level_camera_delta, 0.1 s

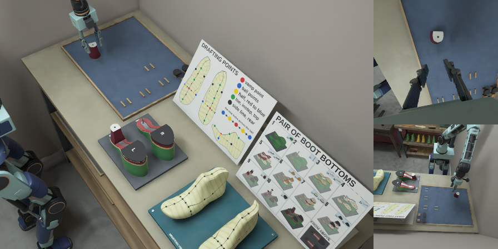R -401 1185 1423, 7 100 5, 76 -9 65, 49. Base. Camera 1323, 1 77 64, 100 -1 0

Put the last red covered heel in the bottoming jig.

R487507543498516505500 B500500500
